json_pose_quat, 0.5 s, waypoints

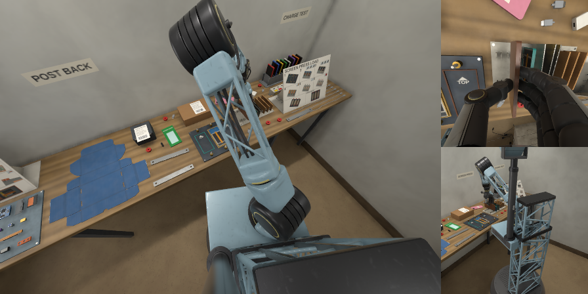R 738 -59 113, 8 -19 -98, 35 -91 21, 1, tips 0 -13 176, 30 12 178, 0 11 178, -30 12 178. Base. Camera 9 193 805, 52 -7 -85, -14 -99 0
{"arm": {"position": [0.738, -0.059, 0.113], "rotation": [0.103, 0.978, 0.180, 0.022], "gripper": 0.001, "thumb": [0.000, -0.013, 0.176], "index": [0.030, 0.012, 0.178], "middle": [0.000, 0.011, 0.178], "ring": [-0.030, 0.012, 0.178]}, "base": [0.000, 0.000, 0.000]}

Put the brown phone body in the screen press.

{"arm": {"position": [0.654, 0.001, 0.115], "rotation": [0.191, 0.964, 0.178, 0.038], "gripper": 0.000, "thumb": [0.000, 0.000, 0.170], "index": [0.030, 0.005, 0.175], "middle": [0.000, 0.003, 0.175], "ring": [-0.030, 0.006, 0.175]}}
